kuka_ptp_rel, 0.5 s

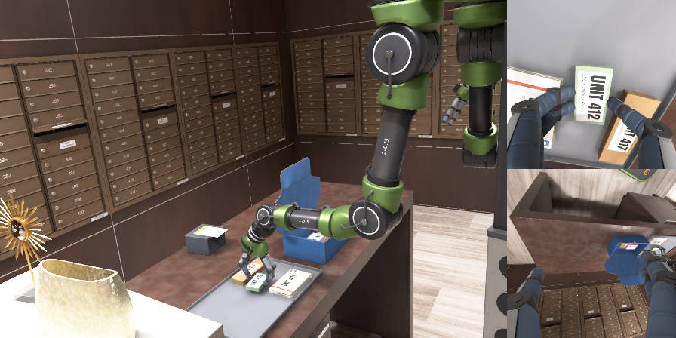R joints 75 16 128 34 -107 -156, 315 -568 412, 45 34 -83, -46 88 11, 126, tips 0 -75 146, 12 74 147, -12 74 147. L joints 4 5 79 -14 -46 -158, 556 269 34, 0 0 -100, 94 34 0, 40, tips 0 29 145, 12 -29 146, -12 -29 146. Torso joints 817. Base. Camera -342 1051 723, 72 -65 -26, -69 -72 -10

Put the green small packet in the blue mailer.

L: PTP_REL {A1 -10.85, A2 -2.45, A3 10.36, A4 -4.89, A5 -10.07, A6 7.99}
L: GRIP(25.8)
